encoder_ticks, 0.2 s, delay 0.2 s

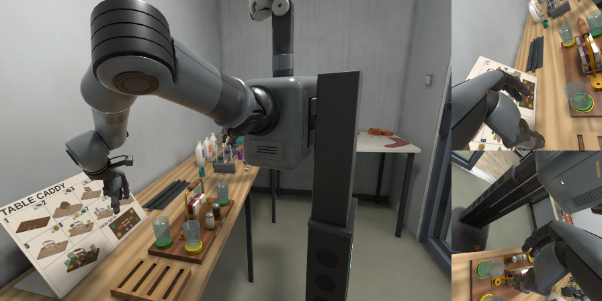R joints 21 64 -6 134 120 -99 -90, 366 -164 302, 19 28 -94, -86 51 -3, 44, tips 17 16 124, 26 77 125, 6 77 125, -13 40 66. L joints 49 117 -68 131 122 -30 -35, 439 349 230, 0 0 -100, -71 71 0, 72, tips 17 -2 123, 28 -90 125, 6 -91 124, -13 -40 66. Torso joints 738. Base. Camera -183 691 545, 53 -80 -27, -84 -53 -6
2282,2775,1981,3575,3418,922,1027,44,17,16,124,26,77,125,6,77,125,-13,40,66,2602,3381,1277,3533,3431,1711,1653,72,17,-2,123,28,-90,125,6,-91,124,-13,-40,66,738,0,0,2048

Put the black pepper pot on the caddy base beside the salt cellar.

done
